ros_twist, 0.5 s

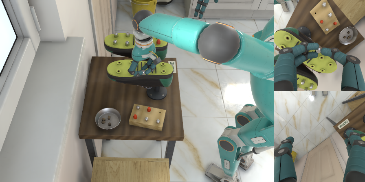R 420 -16 260, 0 0 -100, 0 100 0, 126, tips 0 -75 146, 12 74 147, -12 74 147. L 414 427 199, -1 0 -100, 23 97 0, 5, tips 0 12 129, 12 -9 131, -12 -10 131. Base. Camera -37 994 971, 41 -48 -77, -76 -65 1

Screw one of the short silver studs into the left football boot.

right_twist: {linear: {x: 0.000, y: 0.000, z: 0.000}, angular: {x: 0.00, y: 0.00, z: 0.00}}
right_gripper: {position: 0.126}
right_thumb: {thumb_x: 0.000, thumb_y: 0.000, thumb_z: 0.000}
right_index: {index_x: 0.000, index_y: 0.000, index_z: 0.000}
right_middle: {middle_x: 0.000, middle_y: 0.000, middle_z: 0.000}
left_twist: {linear: {x: 0.190, y: -0.002, z: 0.000}, angular: {x: 0.01, y: 0.00, z: 1.26}}
left_gripper: {position: 0.000}
left_thumb: {thumb_x: 0.000, thumb_y: 0.000, thumb_z: 0.000}
left_index: {index_x: 0.000, index_y: 0.000, index_z: 0.000}
left_middle: {middle_x: 0.000, middle_y: 0.000, middle_z: 0.000}
cmd_vel: {linear: {x: 0.000, y: 0.000}, angular: {z: 0.000}}
